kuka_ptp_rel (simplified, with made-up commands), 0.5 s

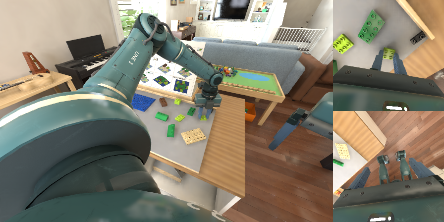R joints 104 17 -77 105 -72 103 -88, 353 -8 247, 0 0 -100, 0 -100 0, 110. L joints -64 142 32 81 123 -56 74, 525 328 31, 0 -1 -100, 79 -61 0, 28. Torso joints 327. Base. Head 52 40. Camera 82 67 465, 47 60 -64, 79 -61 0

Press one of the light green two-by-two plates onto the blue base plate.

R: PTP_REL {A1 0.00, A2 -0.05, A3 -0.01, A4 -0.11, A5 -0.01, A6 0.02, A7 -0.05}
L: PTP_REL {A1 -0.19, A2 -0.01, A3 -0.05, A4 -0.08, A5 -0.08, A6 0.14, A7 -0.06}
L: GRIP(17.6)
